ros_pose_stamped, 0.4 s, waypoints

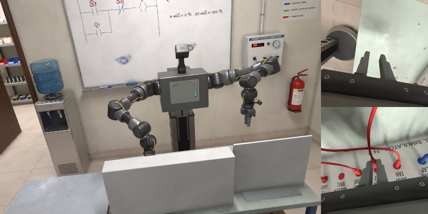R 696 -299 104, 61 -1 -79, 1 100 0, 10. L 400 360 211, 0 0 -100, 100 0 0, 24. Base. Camera 1724 -261 960, -92 4 -39, 8 99 -9
right_pose: {position: {x: 0.6962, y: -0.2989, z: 0.1045}, orientation: {x: 0.005, y: 0.946, z: -0.003, w: 0.323}}
right_gripper: {position: 0.0105}
left_pose: {position: {x: 0.3998, y: 0.3601, z: 0.2113}, orientation: {x: -0.707, y: -0.707, z: 0.001, w: 0.001}}
left_gripper: {position: 0.0245}
base: {forward: 0.0000, left: 0.0000, turn_left: 0.000}

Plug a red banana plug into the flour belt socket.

right_pose: {position: {x: 0.6977, y: -0.2988, z: 0.1049}, orientation: {x: 0.006, y: 0.947, z: -0.001, w: 0.322}}
right_gripper: {position: 0.0005}
left_pose: {position: {x: 0.3999, y: 0.3602, z: 0.2113}, orientation: {x: -0.707, y: -0.707, z: 0.001, w: 0.001}}
base: {forward: 0.0002, left: 0.0000, turn_left: 0.000}
